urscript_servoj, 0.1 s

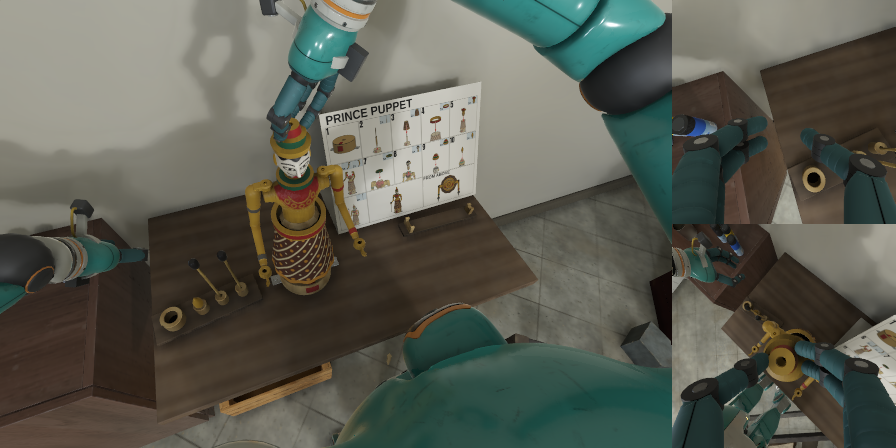R joints 119 24 -57 74 -79 88 -63, 441 156 432, 10 37 -92, 81 -57 -15, 28, tips 0 -23 144, 12 19 146, -12 25 146. L joints 67 114 -79 119 -103 32 -66, 442 485 187, 56 1 -83, -17 -98 -13, 34, tips 0 26 146, 12 -25 146, -12 -25 146. Torso joints 470. Base. Camera 87 169 709, 55 -13 -82, -18 -98 3
servoj([2.0683, 0.4216, -1.0007, 1.2886, -1.3729, 1.5383, -1.1012]) # right
rq_move(198) # right
set_thumb([0.000, -0.023, 0.144]) # right
set_index([0.012, 0.019, 0.146]) # right
set_middle([-0.012, 0.025, 0.146]) # right
servoj([1.1728, 1.9887, -1.3717, 2.0699, -1.8008, 0.5524, -1.1514]) # left
rq_move(187) # left
set_thumb([0.000, 0.026, 0.146]) # left
set_index([0.012, -0.025, 0.146]) # left
set_middle([-0.012, -0.025, 0.146]) # left
set_torso([0.470])
set_base([0.000, 0.000, 0.0000])

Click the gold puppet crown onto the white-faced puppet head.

servoj([2.0652, 0.4181, -1.0038, 1.2853, -1.3755, 1.5351, -1.1043]) # right
rq_move(197) # right
set_thumb([0.000, -0.025, 0.144]) # right
set_index([0.012, 0.021, 0.146]) # right
set_middle([-0.012, 0.027, 0.146]) # right
servoj([1.1725, 1.9869, -1.3718, 2.0681, -1.8001, 0.5528, -1.1524]) # left
rq_move(186) # left
set_thumb([0.000, 0.026, 0.145]) # left
set_base([0.000, 0.000, 0.0001])
